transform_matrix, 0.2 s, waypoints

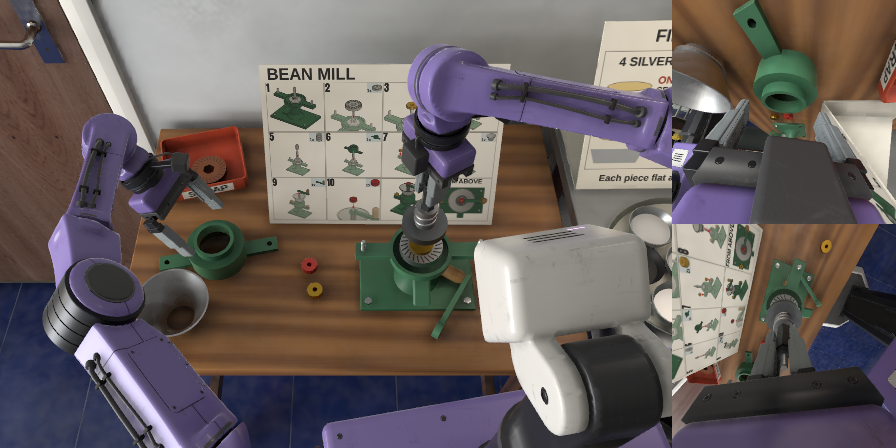R 449 -34 272, 0 0 -100, -94 -34 0, 18. L 569 328 90, -30 -49 -82, 86 -52 0, 94. Base. Camera -34 160 979, 54 -6 -84, -16 -99 -3
right matrix: 0.345 -0.939 -0.001 0.449 -0.939 -0.345 -0.002 -0.034 0.002 0.002 -1.000 0.272; gripper: 0.018
left matrix: 0.424 0.856 -0.295 0.569 0.704 -0.516 -0.488 0.328 -0.570 -0.001 -0.822 0.090; gripper: 0.094
base: 0.000 0.000 0.000

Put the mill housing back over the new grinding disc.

right matrix: 0.345 -0.939 0.000 0.448 -0.939 -0.345 -0.002 -0.034 0.002 0.001 -1.000 0.274; gripper: 0.000
left matrix: 0.419 0.860 -0.293 0.560 0.707 -0.511 -0.489 0.316 -0.570 -0.002 -0.822 0.070
